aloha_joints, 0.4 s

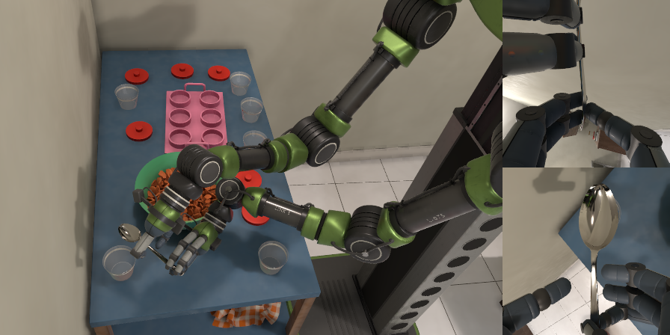R joints -23 31 80 20 -54 145, 718 81 958, 36 11 -93, -57 -76 -31, 30, tips 0 -24 129, 12 23 130, -12 23 130. L joints -33 20 68 -60 -81 90, 661 124 942, 63 75 18, 16 10 -98, 0, tips 0 6 142, 12 -8 147, -12 -7 146. Torso joints 618. Base. Camera 674 610 1839, -20 -64 -75, -98 18 11
[-0.570, 0.351, 1.188, -1.056, -1.407, 1.579, 0.00, 0.000, 0.006, 0.142, 0.012, -0.008, 0.147, -0.012, -0.007, 0.146, -0.409, 0.544, 1.388, 0.342, -0.943, 2.525, 0.24, 0.000, -0.024, 0.129, 0.012, 0.023, 0.130, -0.012, 0.023, 0.130, 0.618, 0.000, 0.000, 0.000]

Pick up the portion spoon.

[-0.569, 0.351, 1.188, -1.055, -1.406, 1.580, 0.00, 0.000, -0.016, 0.130, 0.012, 0.018, 0.132, -0.012, 0.017, 0.133, -0.414, 0.536, 1.529, 0.308, -1.068, 2.581, 0.24, 0.000, -0.024, 0.130, 0.012, 0.023, 0.130, -0.012, 0.024, 0.130, 0.618, 0.000, 0.000, 0.000]
